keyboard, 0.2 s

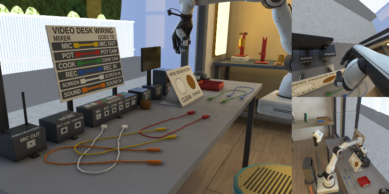R 205 121 1479, 15 96 -21, -27 25 93, 15, tips 24 41 154, 24 92 156, 9 62 105, -14 57 94, -30 56 84. Base. Camera 372, 0 25 97, 100 0 0

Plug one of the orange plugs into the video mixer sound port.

> a3 f6 s15 k3 q7 l1
